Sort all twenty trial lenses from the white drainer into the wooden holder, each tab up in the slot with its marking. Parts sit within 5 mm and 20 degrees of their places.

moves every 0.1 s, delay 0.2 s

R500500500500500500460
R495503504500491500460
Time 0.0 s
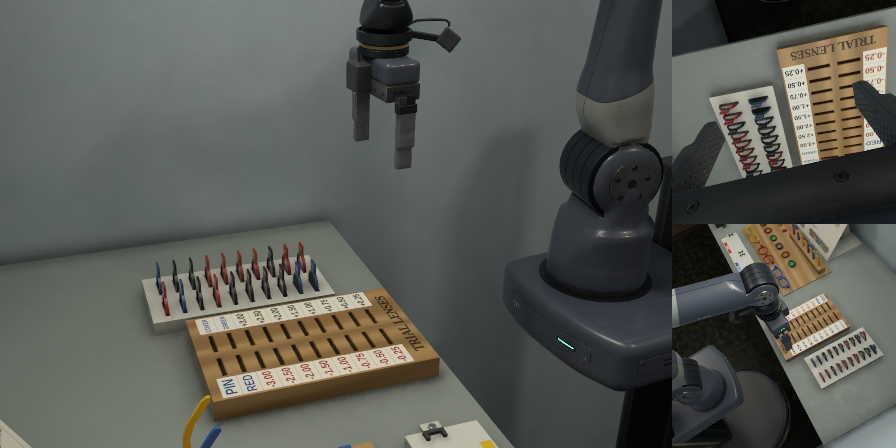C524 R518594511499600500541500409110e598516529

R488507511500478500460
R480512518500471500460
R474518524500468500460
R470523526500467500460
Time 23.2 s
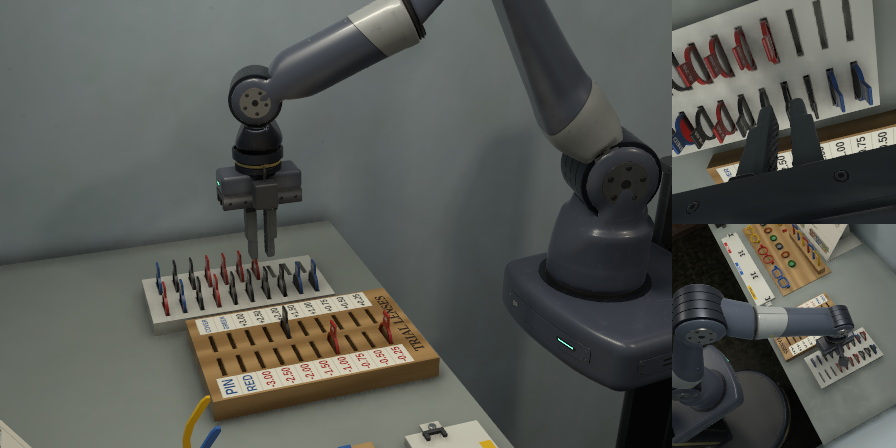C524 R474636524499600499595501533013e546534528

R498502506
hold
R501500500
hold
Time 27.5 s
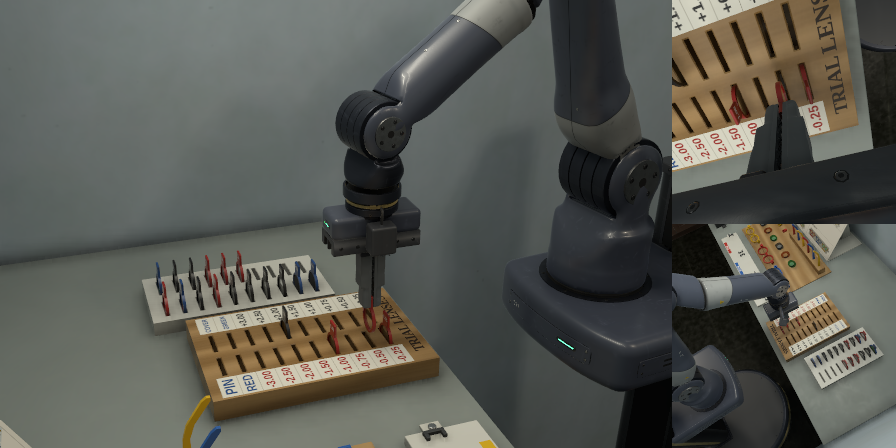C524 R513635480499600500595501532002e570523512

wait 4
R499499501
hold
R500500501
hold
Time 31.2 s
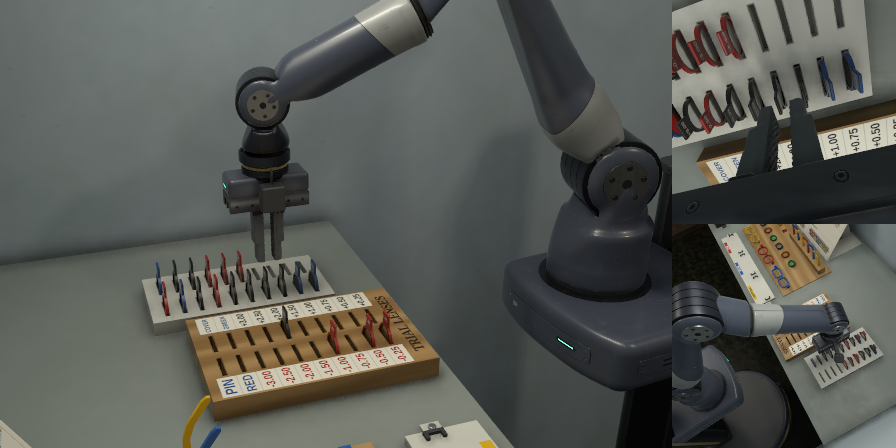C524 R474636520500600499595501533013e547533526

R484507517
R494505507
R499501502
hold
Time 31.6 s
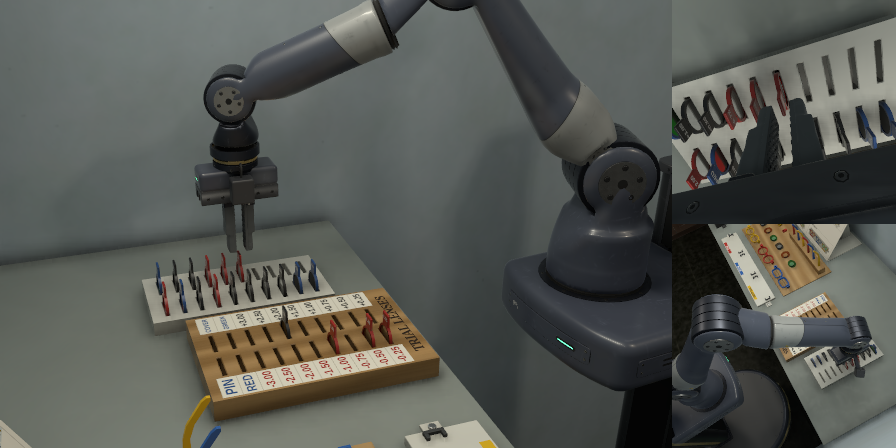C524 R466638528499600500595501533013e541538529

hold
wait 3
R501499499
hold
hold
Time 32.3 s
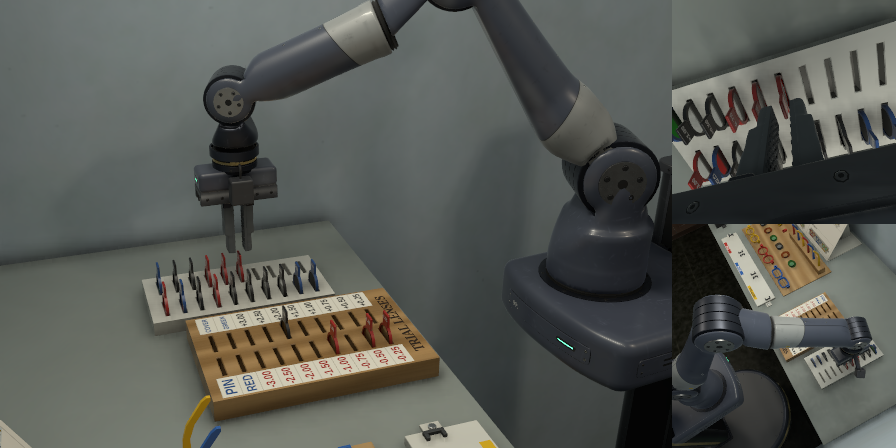C524 R467638528499600500595501533013e541538529

hold
R501507501
R501514501
R501512500
R500506500
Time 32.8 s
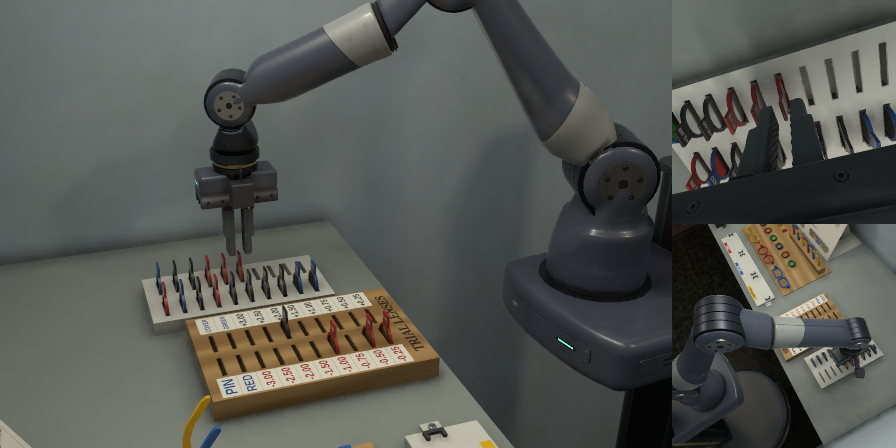C524 R467641528499600500595501533013e540539529

hold
hold
R501499500500500501487
hold
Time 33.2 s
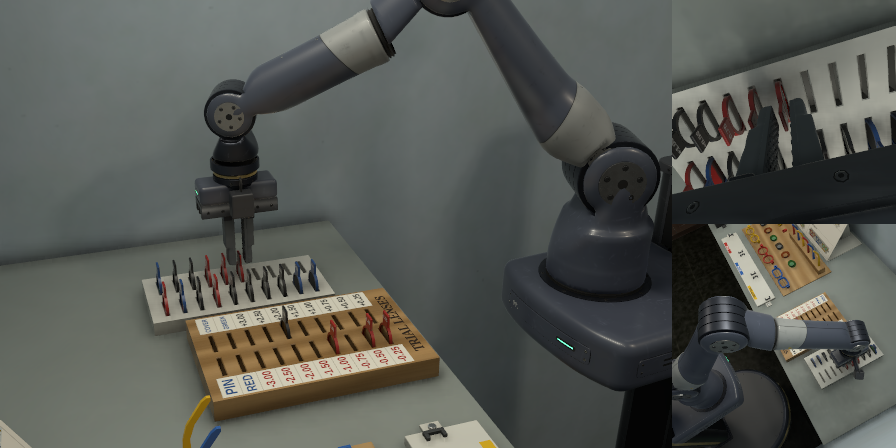C524 R467643528499600500595501533013e539540529

hold
hold
R501497501
R501489501
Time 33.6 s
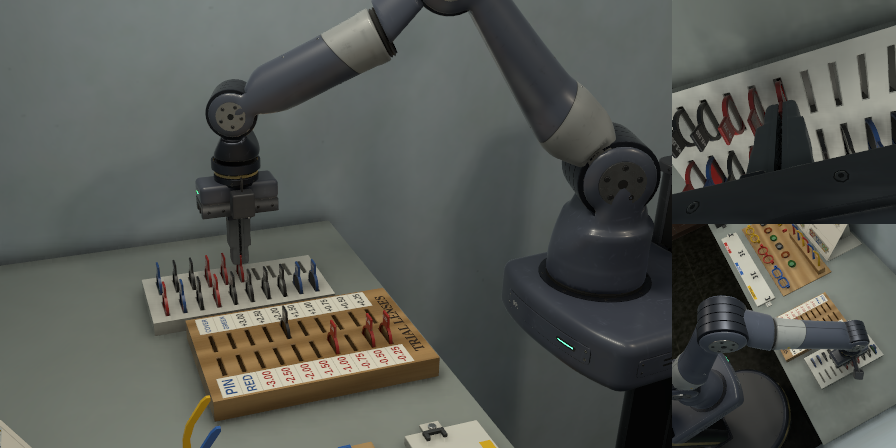C524 R467643528498600500595502533002e539540529

R501478500
R501469499
R503465495
R510469483
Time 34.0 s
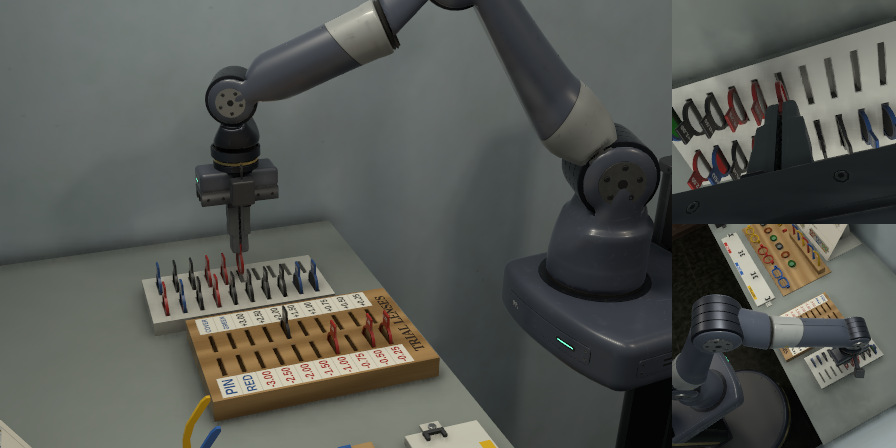C524 R467635528498600500595502533002e542537529

R517478471
R521489463
R523496459
R524499457
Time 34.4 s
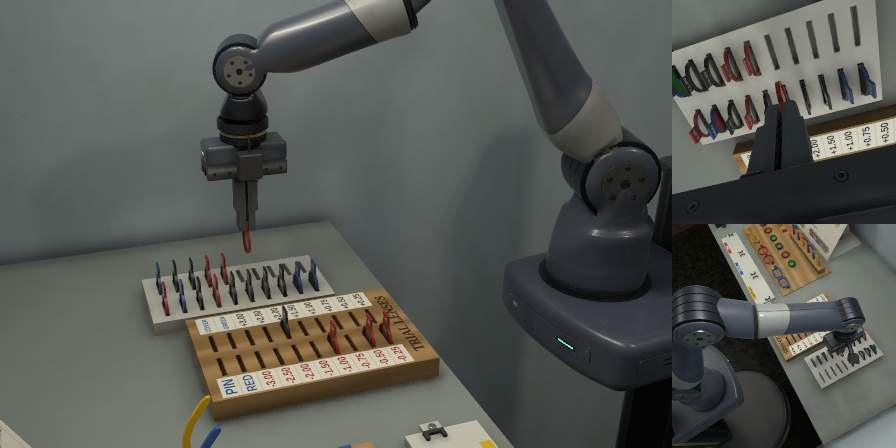C524 R473625517498600500595502533002e550531525

R525499457
R525499457
R525499457
R524500458
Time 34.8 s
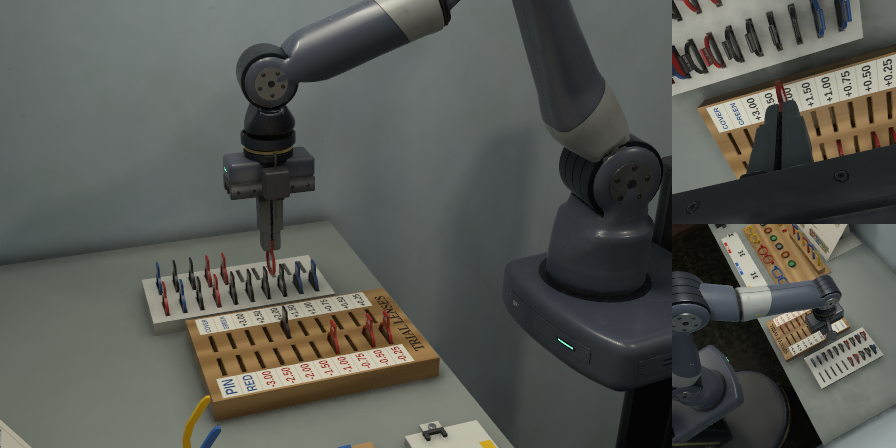C524 R483625498498600500595502533002e557528518

R524500458499500499500
R522505462
R518512469
R511522480
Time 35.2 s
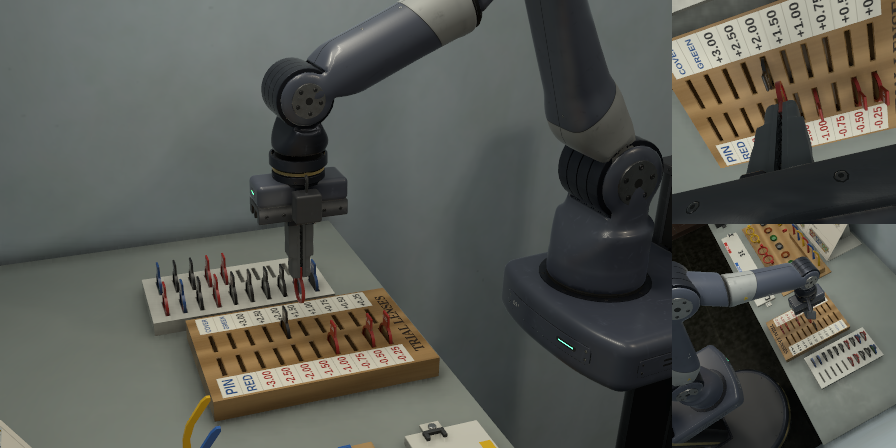C524 R493626480499600500595501532002e561527511

R506526492500500500500
R502517498
hold
R500500501
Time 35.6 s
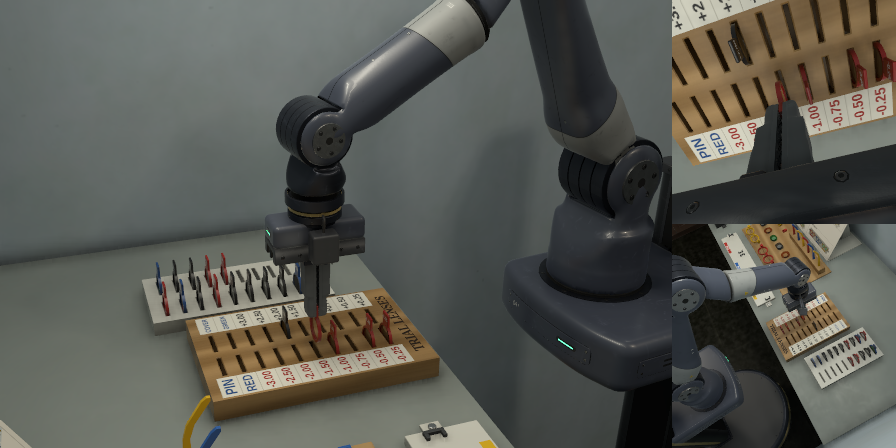C524 R496635474499600500595501532002e559529507

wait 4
R500499502
hold
hold
hold
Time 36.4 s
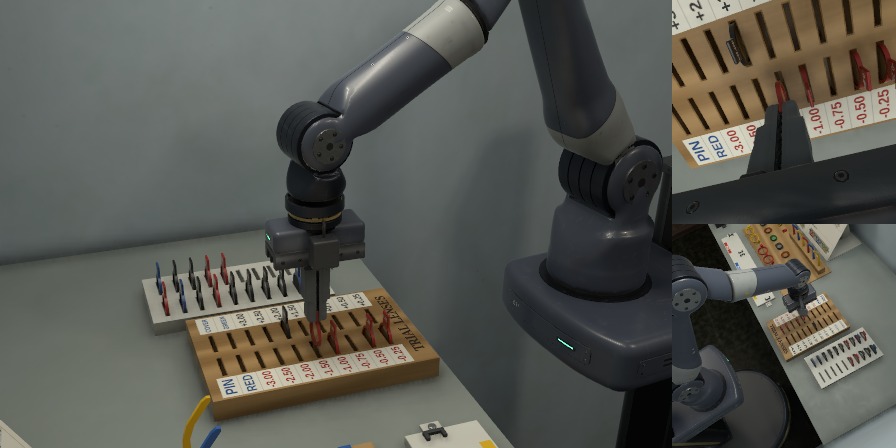C524 R496635474499600500595501532002e559529507

R501507500
R501514500
R500515500
R500512500
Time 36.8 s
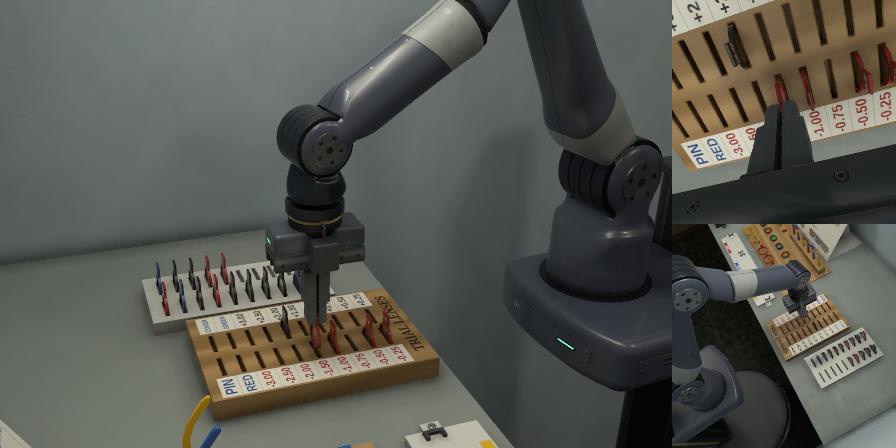C524 R496638474499600500595501532002e557530507

R501506501
R501502501
hold
hold
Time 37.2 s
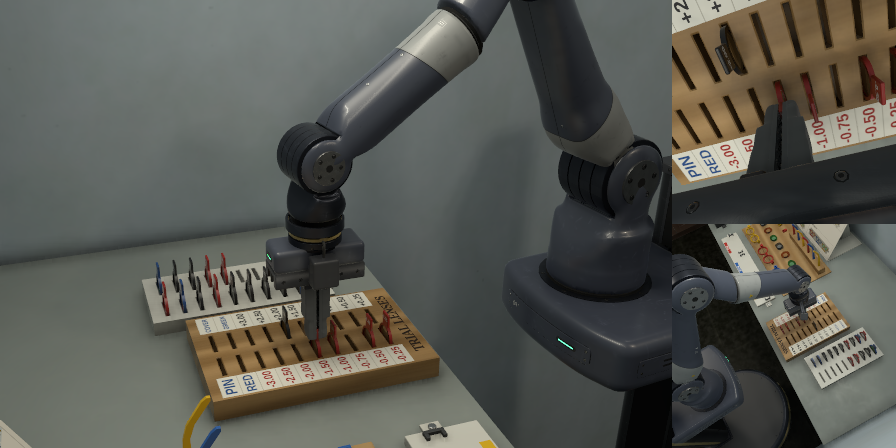C524 R496642474499600500595501532002e556531506

R500499501500500500511
hold
hold
hold
R501498500
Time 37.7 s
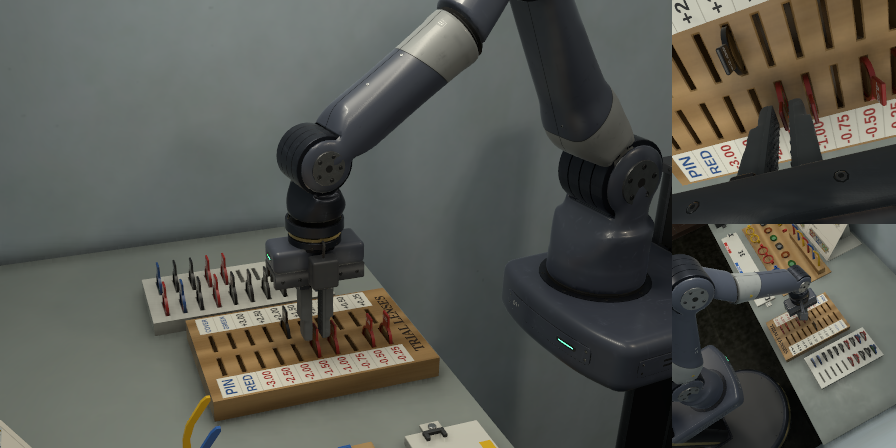C524 R496642474499600500595501532013e556531506

R501490500
R499482503
R492482513
R484489524
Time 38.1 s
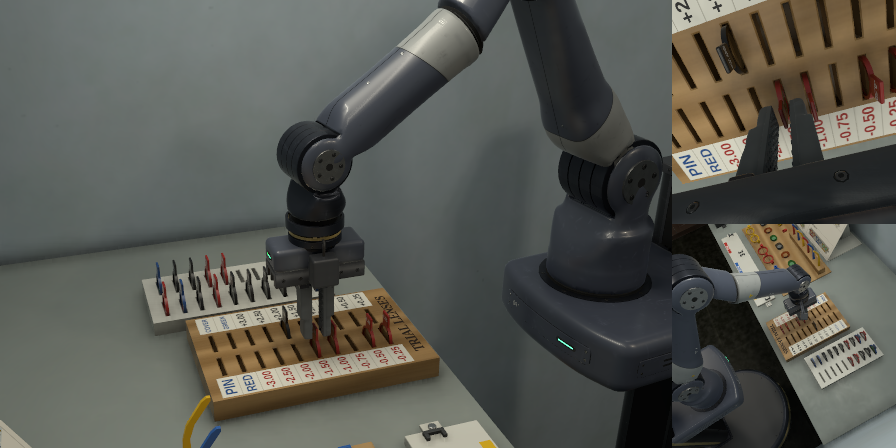C524 R496639474499600500595501532013e557530507

R478495533
R476499538
R475501539
R474501539
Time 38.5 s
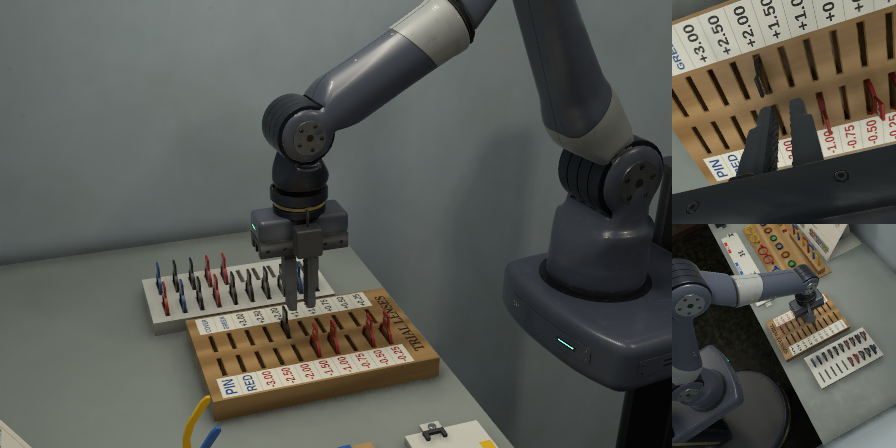C524 R487635488499600500595501532013e554530512

R474500539
R475500539
R474501540
R474501539
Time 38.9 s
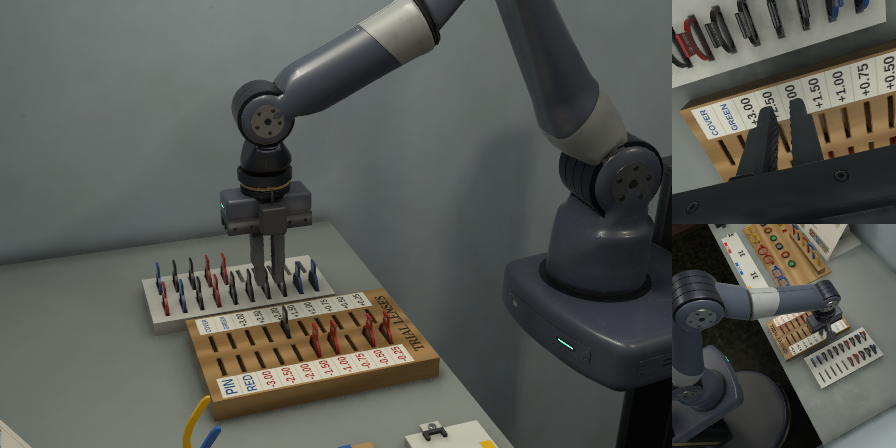C524 R477635502499600500595501533013e547534519

R474501539
R476501537
R482504530
R488506519
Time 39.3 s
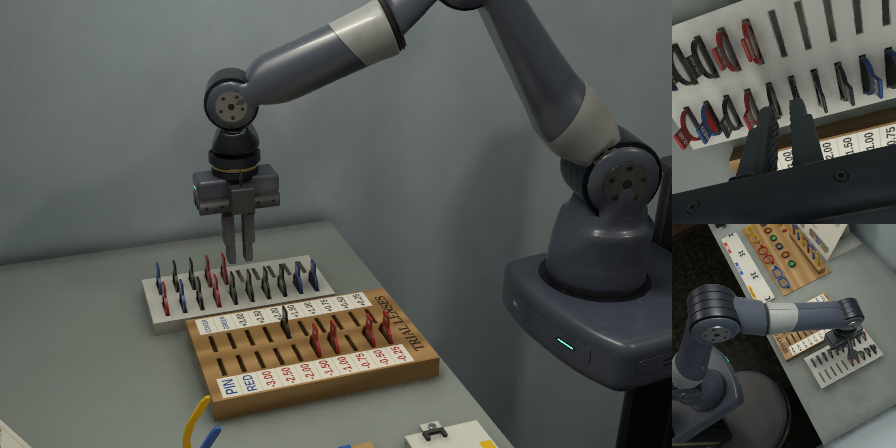C524 R466636519499600500595501532013e540539526

R494504509
R499501503
hold
hold
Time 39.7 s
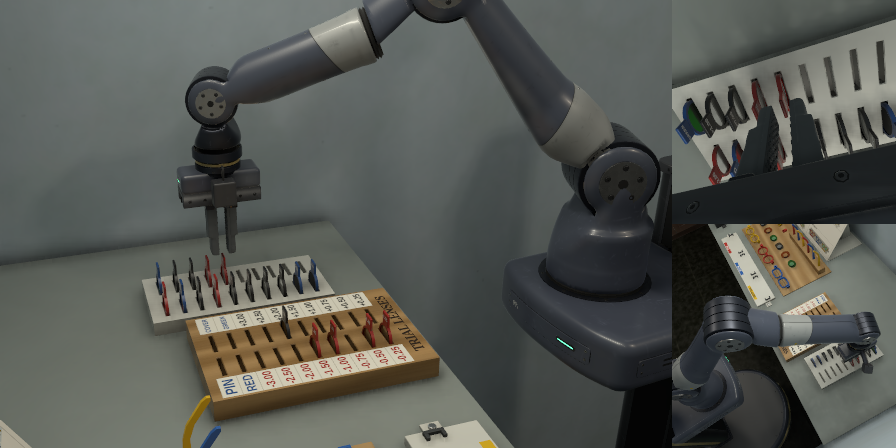C524 R461638526499600500595501532013e537542528

hold
hold
hold
R501499499
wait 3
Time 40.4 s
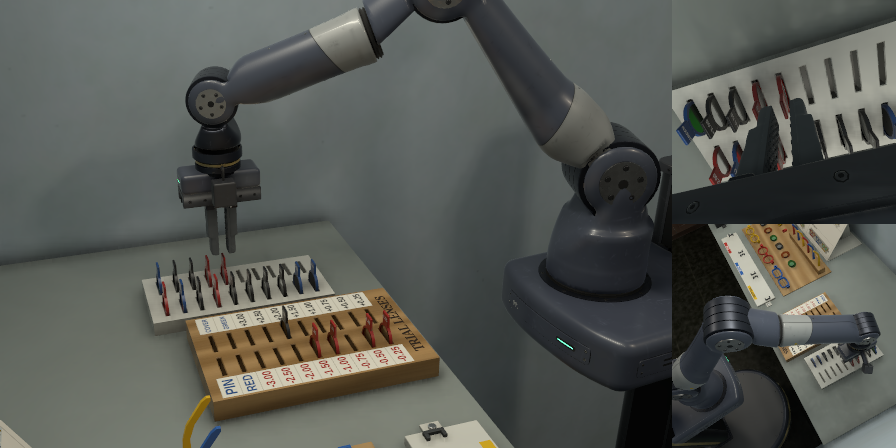C524 R461638526499600500595501532013e537542528

R501507501
R501513501
R501512500
R501506500
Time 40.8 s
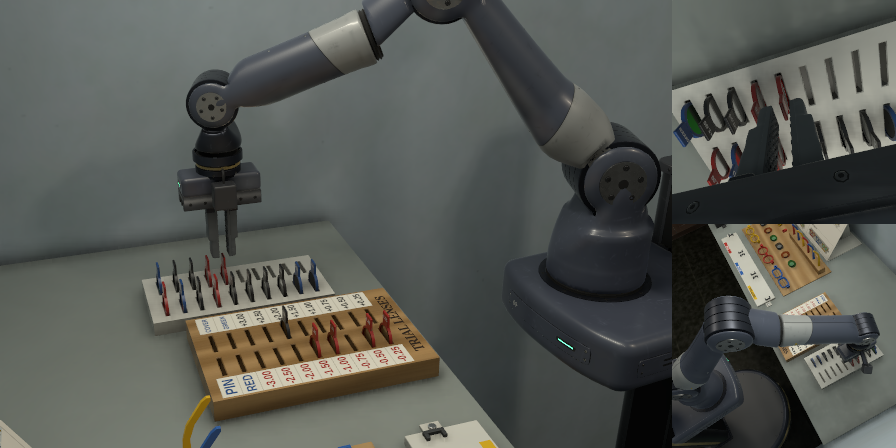C524 R461641526499600500595501532013e536543528

R501502500
hold
hold
R501499500500500500487
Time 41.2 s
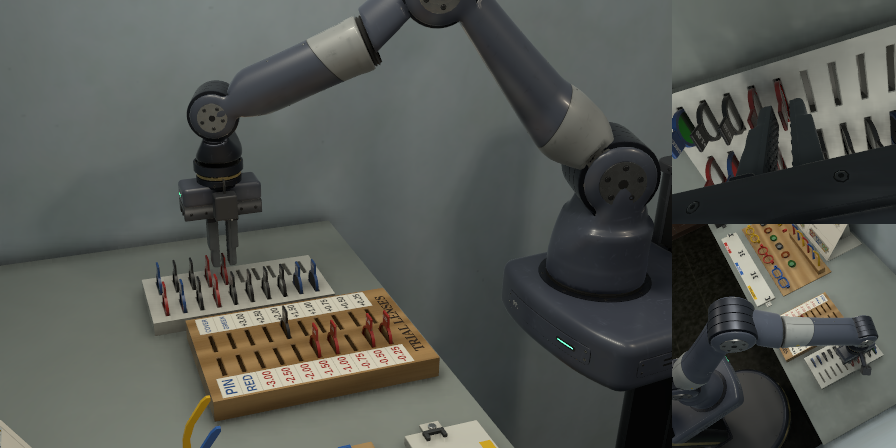C524 R461643526499600500595501532013e535543528

hold
hold
hold
hold
hold
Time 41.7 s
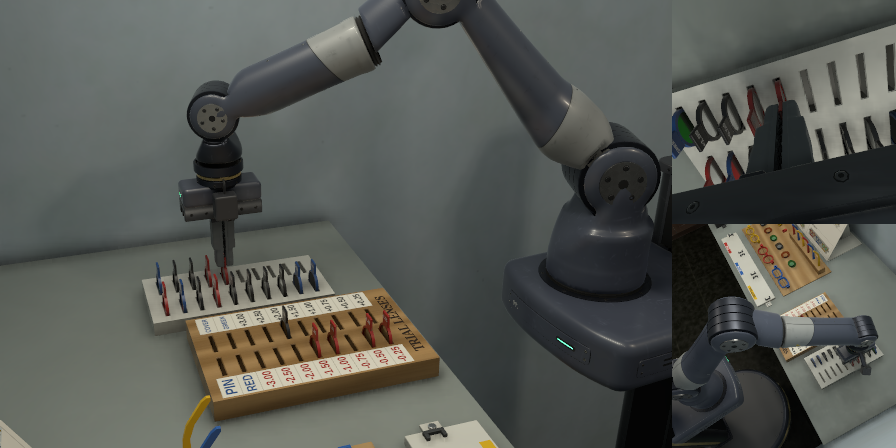C524 R461643526499600500595501532002e535543528

R501498501
R500489501
R500478500
R501469499
R503466495
R507469482
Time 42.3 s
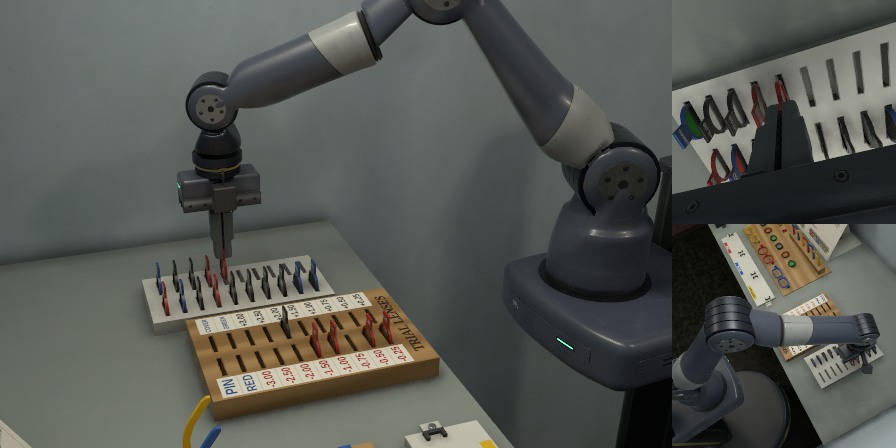C524 R461637526499600500595501532002e538540528

R511478468
R513489459
R515496456
R515499455499500500500
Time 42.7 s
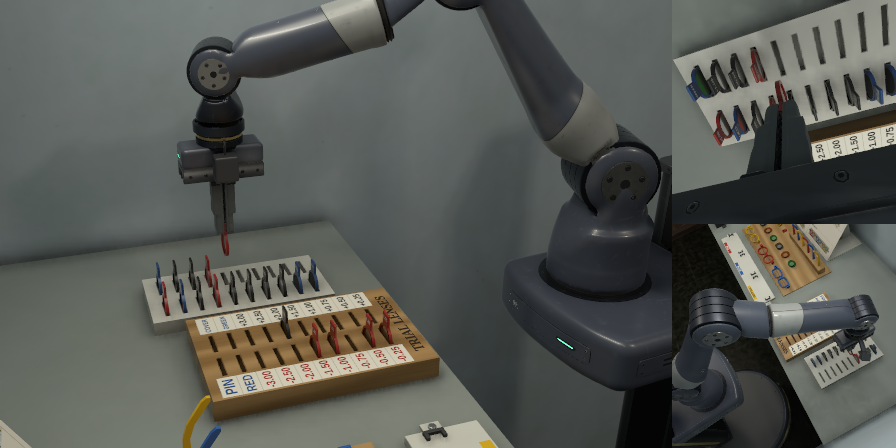C524 R464625516499600500595501532002e544536523

R515499455
R515499455
R515500455
R515500454
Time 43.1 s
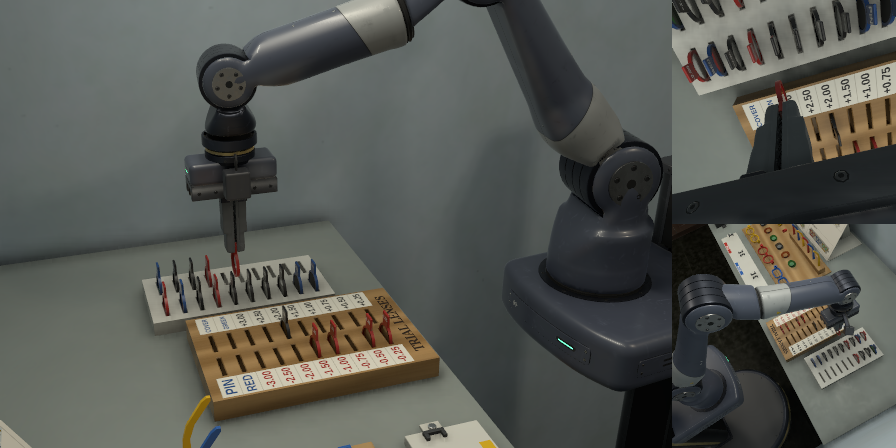C524 R470625496499600500595501532002e547534515

R515501455
R514505460
R512511466
R508520479
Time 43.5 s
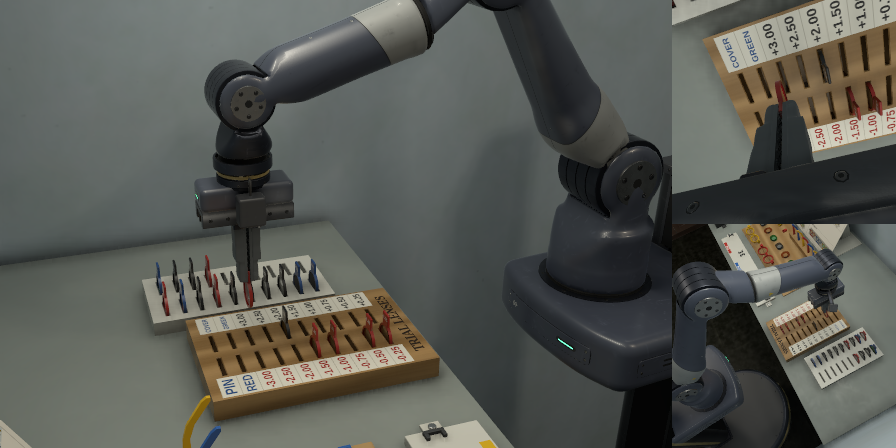C524 R477625476499600500595501532002e549535507

R504525492
R501518499
hold
R501499501
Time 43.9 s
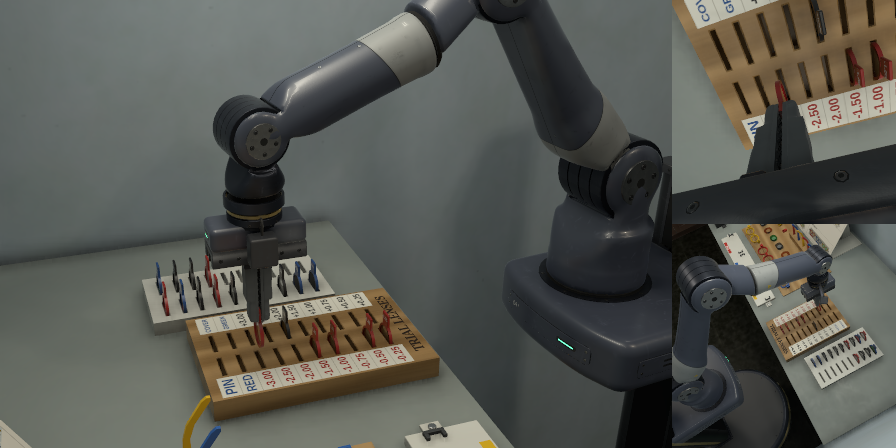C524 R479634468499600500595501532002e547538503

R501499501
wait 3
R500499502
hold
hold
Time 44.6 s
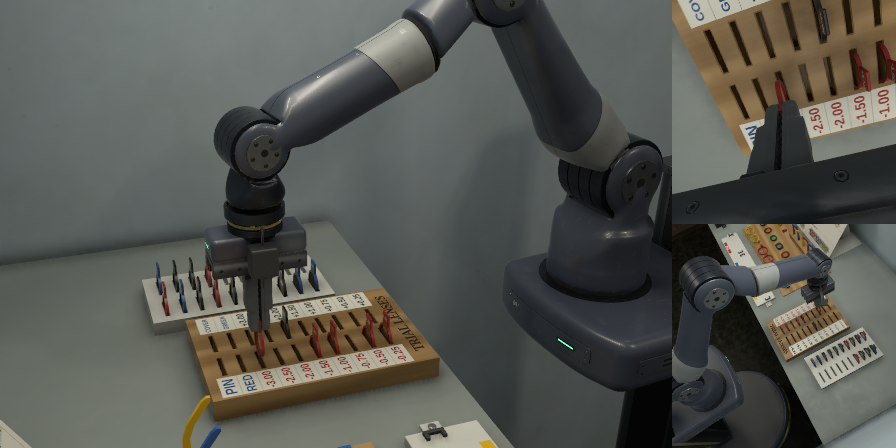C524 R479635468499600499595501532002e547538503

hold
R501507500
R501514499
R501515499
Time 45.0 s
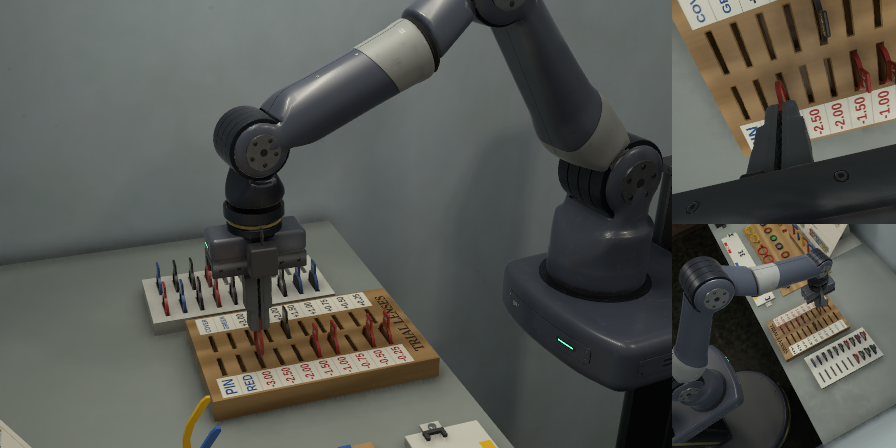C524 R479636469499600499595501532002e547538503

R501512500
R501506501
hold
hold
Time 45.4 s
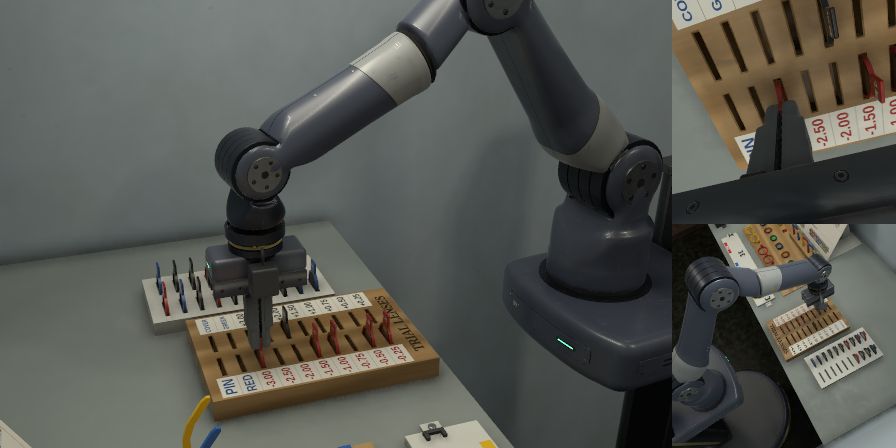C524 R479642468499600499595501532002e545540502

hold
R500500501500500500511
hold
hold
hold
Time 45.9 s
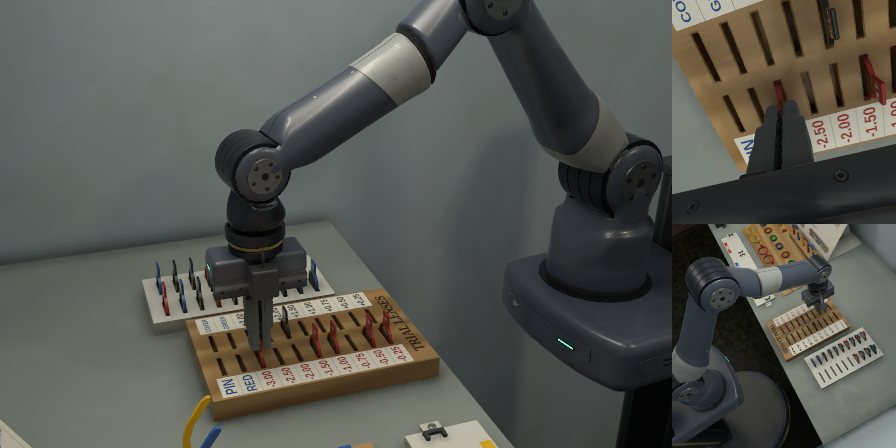C524 R479642468499600499595501532012e545540502

R501493501
R501484501
R498482508
R492486520
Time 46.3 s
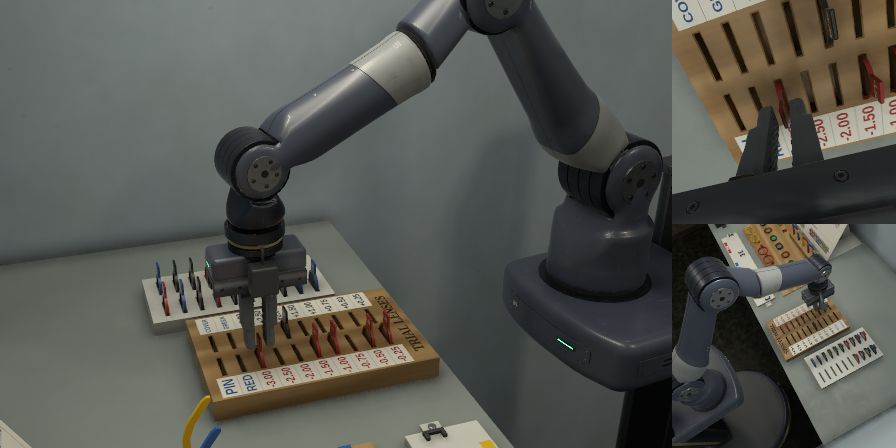C524 R479639468499600499595501532013e546539502

R486493534
R482498545
R479500551
R479500552
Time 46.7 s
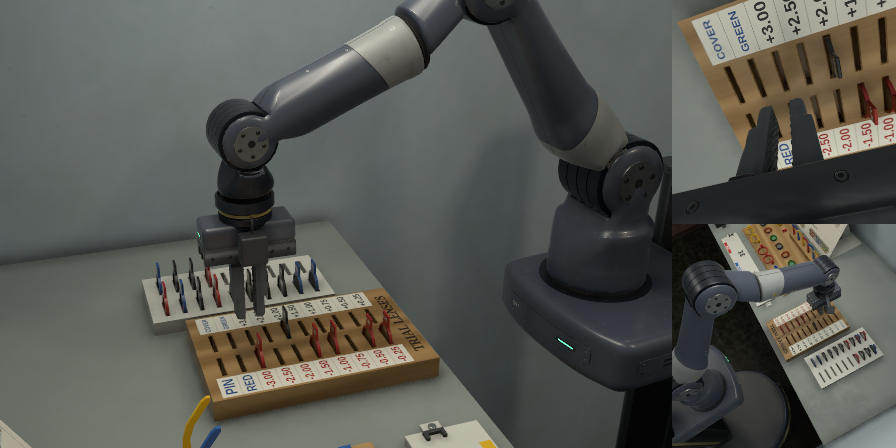C524 R473635482499600499595501532013e544538509

R478501553
R479501553
R479501552
R479501552
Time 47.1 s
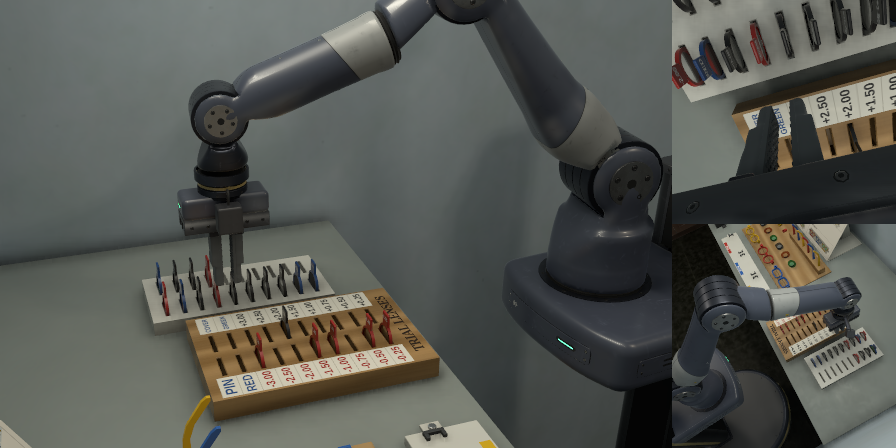C524 R464636504499600499595501532013e539540519

R482502544
R488504531
R494504516
R498502506
